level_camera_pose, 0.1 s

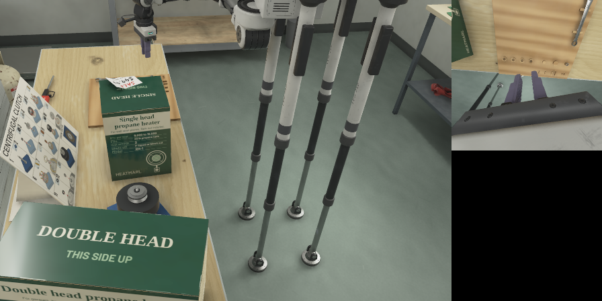R -268 790 1532, -1 100 0, -52 0 85, 21. Base. Camera 1035, 4 64 77, 100 -6 0
R433698633499600500448500585021 B500500500

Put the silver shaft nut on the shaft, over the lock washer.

R432705644499600501453499588021
